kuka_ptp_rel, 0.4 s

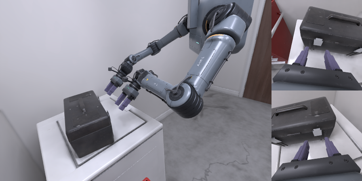R joints 56 26 -74 86 -24 -34 -104, 652 3 1056, 67 42 -61, 54 -84 0, 54. L joints 41 38 -70 112 -10 -98 -75, 532 191 1055, 67 42 -61, 53 -85 0, 54. Torso joints 571. Camera 332 841 1457, 13 -89 -43, -99 -8 -13

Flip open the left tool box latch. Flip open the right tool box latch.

R: PTP_REL {A1 3.17, A2 -9.22, A3 -0.12, A4 -16.39, A5 -3.53, A6 5.02, A7 -1.33}
L: PTP_REL {A1 -4.29, A2 -2.57, A3 9.43, A4 -8.34, A5 -0.31, A6 7.33, A7 -7.06}
